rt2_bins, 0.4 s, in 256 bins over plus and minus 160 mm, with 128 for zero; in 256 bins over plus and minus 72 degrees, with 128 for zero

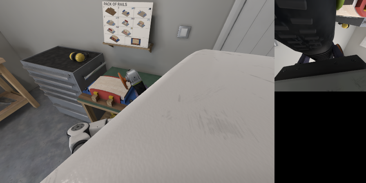R 520 -486 219, 85 -53 6, 51 78 -37, 61. Base. Head -52 42. Camera 223 -67 666, 46 -58 -67, -79 -62 0

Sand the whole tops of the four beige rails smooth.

0 141 111 132 153 114 133 137 128 128 128 128 128
